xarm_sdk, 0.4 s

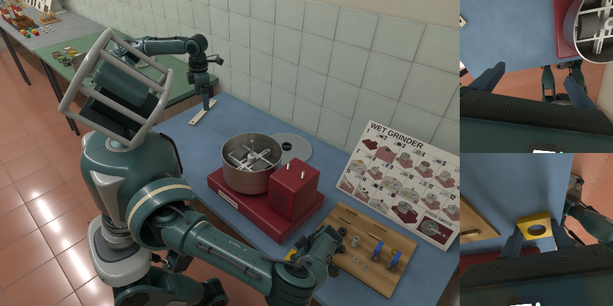R 404 -314 15, -13 37 -92, -94 -34 -1, 51. L 360 249 353, -1 0 -100, -18 -98 0, 110. Base. Camera -25 -708 952, 35 68 -65, 87 -48 -4
right.set_servo_cartesian([404.4, -314.5, 15.4, -179.6, 23.2, -69.7])
right.set_gripper_position(395)
left.set_servo_cartesian([359.7, 248.8, 353.4, -179.9, 0.4, -10.3])
left.set_gripper_position(850)
base.move(0.0, 0.0, 0.0)

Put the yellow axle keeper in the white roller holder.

right.set_servo_cartesian([404.4, -314.4, 68.7, -179.6, 23.2, -69.7])
right.set_gripper_position(322)
left.set_servo_cartesian([359.7, 249.0, 353.3, -179.9, 0.4, -10.3])
